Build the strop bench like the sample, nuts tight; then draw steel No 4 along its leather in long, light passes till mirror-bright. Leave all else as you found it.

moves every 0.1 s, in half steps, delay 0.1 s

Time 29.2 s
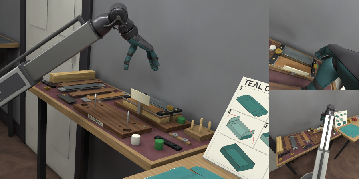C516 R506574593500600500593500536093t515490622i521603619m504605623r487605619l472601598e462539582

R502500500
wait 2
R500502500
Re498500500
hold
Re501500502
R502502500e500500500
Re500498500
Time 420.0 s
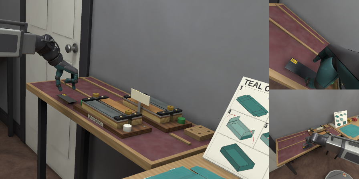C516 R429612630503600501581497559027t515516622i515579623m506537587r491532579l482532570e398559588

R498500500501492502500
hold
R502500499
hold
hold
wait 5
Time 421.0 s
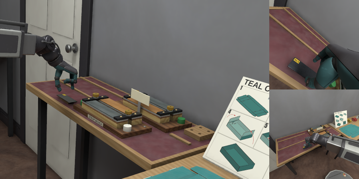C516 R429612631502600502579498562027t515516622i515579623m506537587r491532579l482532570e399559587

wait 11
R504516501
R506532501
R506542501
R504542501
R502536499
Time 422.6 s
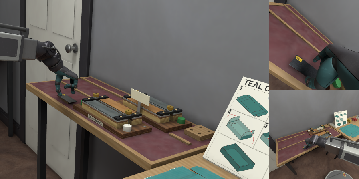C516 R429621631502600501578498562027t515516622i515579623m506537587r491532579l482532570e399566588

R502524499
R502512499
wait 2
Rt500503500i500503500
Rt500507500i500499500
Rt500510500i500495500
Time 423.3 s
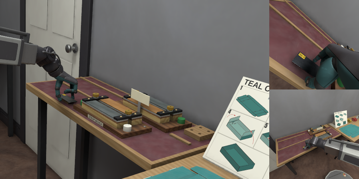C516 R429624631502600502579498562026t515517622i515580623m506537587r491532579l482532570e399568588

Rt500508500i500493500
Rt500498500i500494500
Rt500499499i500491499
Rt501506498i501486499m500499498r500499497l501500499
Rt502515496i502484498m500498496r500499496l501499496
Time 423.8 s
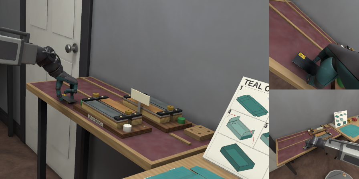C516 R429624631502600502579498562019t515520622i515572623m506537587r491532579l482532570e399568588

Rt502519495i502485497m500498496l502499496
Rt502520495i502484497m500498496r500499496l502499496
Rt501518495m501498496r500499496l502500496
Rt501516496m501498496r500499496l501499496
Rm500499496r500499496l501499496
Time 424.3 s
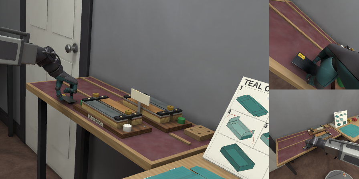C516 R429624631502600502579498562016t515522622i516571623m507534581r492530573l484531564e399569588

Rm500499496r500499496l500499496
R502498499m500499496r500499496
R504486499500502500500m500499496r500499496
R505470497500504500500m500499496r500499496l500501499
R511456488500510500500
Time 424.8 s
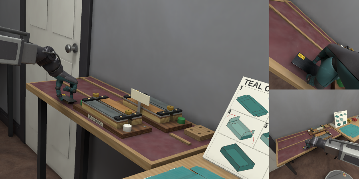C516 R430622631502600501579498561015t515522622i516571623m507532575r492529568l483530559e399566588

R520450478500518500500m500500497r500500496l500501499
R527454466500526500500
R532460457500532500500
R531470450500536500500t502516496m500501498r500501497l501500500
R530476446500536500500
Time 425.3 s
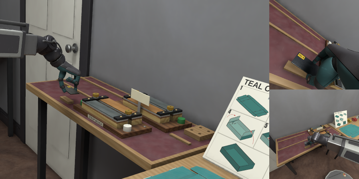C516 R436610623502600501590498543015t515522622i516571623m507532572r492528565l483531557e401557584

R529482443500538500500
R529486443498538500500
R528490445498538500500
R530492446500538500500
R536494449500538502500
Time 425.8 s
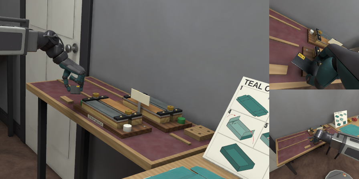C516 R443606608502600501600498509015t515522622i516571623m507533570r492529564l483531556e403554579

R539494454498538501500
R543494461498538500500
R548496467498538500500
R551496470498536500500
R556496473500536500500
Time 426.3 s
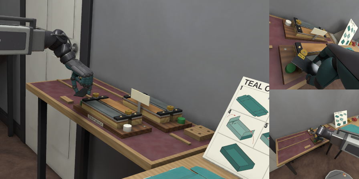C516 R454605597502600500596498474015t515522622i516571623m507533570r492529564l483531556e413553580

R557496478500538500500
R561496480500538500500
R560496482498538500500
R559496480498536500500
R555500477500536500500
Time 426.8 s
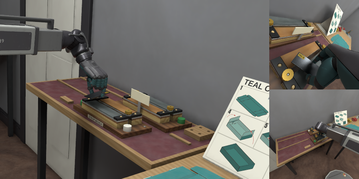C516 R469604592502600499581498442015t515522622i516571623m507533570r492529564l483531556e430552586

R550504476500534500500
R541512477500530500500
R532520481500524500500
R520524485500514500500
R510526492498506500500
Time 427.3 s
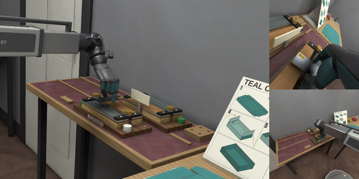C516 R480607586501600499563498422015t515522622i516571623m507533570r492529564l483531556e443556587

R503516497
hold
R500500498
hold
hold
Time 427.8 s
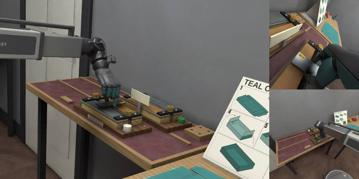C516 R480610585501600498562497421015t515522622i516571623m507533570r492529564l483531556e443558587

R500500502
R496500507
R494500509
R494502509
R494502507
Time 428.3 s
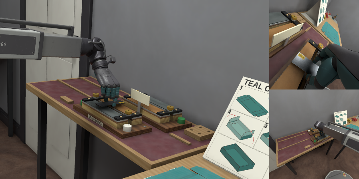C516 R479611587502600498562497421015t515522622i516571623m507533570r492529564l483531556e442558589

R496502507
R496500507502502500500
R494500507
R494502507
R496502507
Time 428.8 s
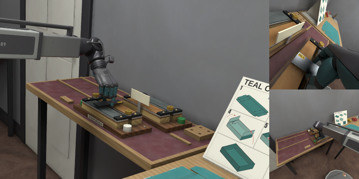C516 R477611589501600499561498421015t515522622i516571623m507533570r492529564l483531556e441559591

R496502509
R494500509
R494500507
R494502507
R496502507
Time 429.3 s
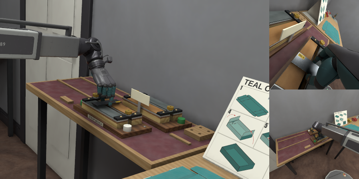C516 R476612592502600499561498421015t515522622i516571623m507533570r492529564l483531556e439559593

R496502507
R496502507
R496506507
R497506505
R497506503
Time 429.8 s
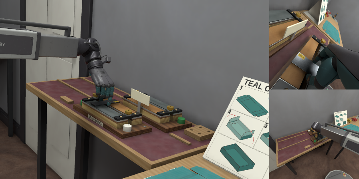C516 R474613594501600499561498421015t515522622i516571623m507533570r492529564l483531556e438560595

R500504500
R500504498
R502504499
R502498499
hold
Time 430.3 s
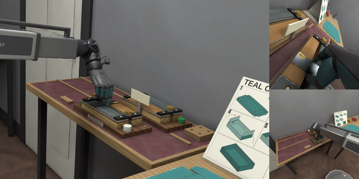C516 R474614594501600499561498421015t515522622i516571623m507533570r492529564l483531556e438561595

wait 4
Rt501512497i501487498
Rt500504499i500496499r500500499
R502496500t500499500i500501500r500501500l499500500
R502494500r499500500l499500500
R500496498t500499500i500501500r500500499l501500500
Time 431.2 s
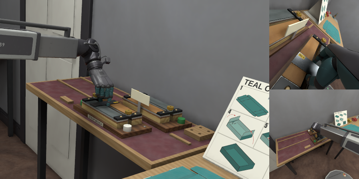C516 R474613595501600499561498421018t515520622i515573623m507533570r492529564l482531556e438560595

R500500498r500499500l501500500
Rt500503500i500497500m499504517r499502514l500502514
Rt501509499i501490499m499503515r499502512l500501513
Rt501515497i501485498m500501507r499501504l500501506
Rt501516496i502483497m500499496r500499496l501500497
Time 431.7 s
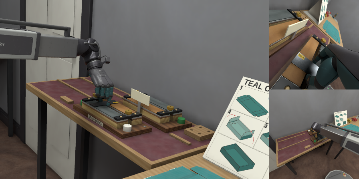C516 R474613594501600499561498421017t515521622i515572623m506535583r491531576l482531567e438560595

Rt501516496m500498496r500499496
Rm500499496r500499496l501500496
Rt501516496m500499496r500499496l501500496
Rm500499496r500499496
Rm500499496r500499496l501500496
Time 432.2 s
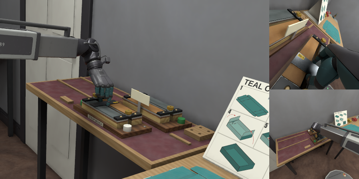C516 R474613594501600499561498421016t515522622i516571623m506533576r492529569l483531560e438560595

R503500495m500499496r500500496
R516502479
R528502464t502516496m500500496r500500497
R536502456
R536502456
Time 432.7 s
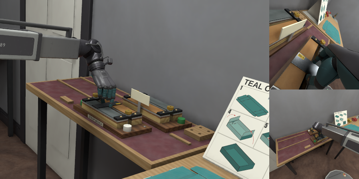C516 R479613587501600499561498421015t515521622i516571623m507532570r492528565l484531557e442560590

R536500456
R534500457
R534500455
R530502462
R508500494
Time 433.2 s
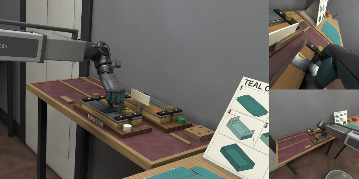C516 R487613577501600499561498421015t515521622i516571623m507532570r492528565l484531557e449560580

R481500524
R469502540
R468502543
R468502543
R468502543
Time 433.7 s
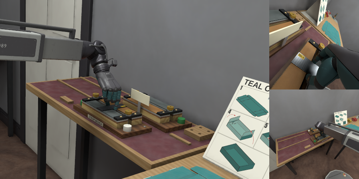C516 R480613586502600499561498421015t515522622i516571623m507532570r492528565l484531557e443560588

R468502543
R473502534
R495502505
R521502472
R536502458
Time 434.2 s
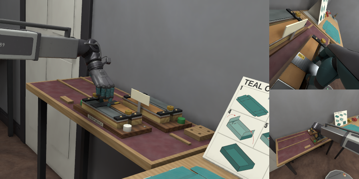C516 R476613591502600499561498421015t515522622i516571623m507532570r492528565l484531557e440560592

R539502454
R537500452
R537500454
R537502454
R533502461
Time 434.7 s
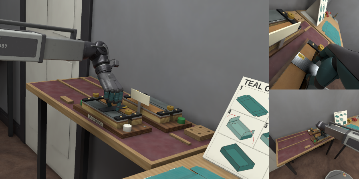C516 R485613579501600499561498421015t515522622i516571623m507532570r492528565l484531557e447560582

R509500490
R482500522
R469502540
R468502543
R468502543
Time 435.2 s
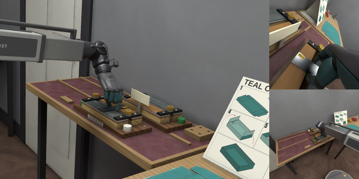C516 R481613584502600499561498421015t515522622i516572623m507532570r492528565l484531557e444560586

R469502542
R469502542
R472502536
R496502507
R521502474
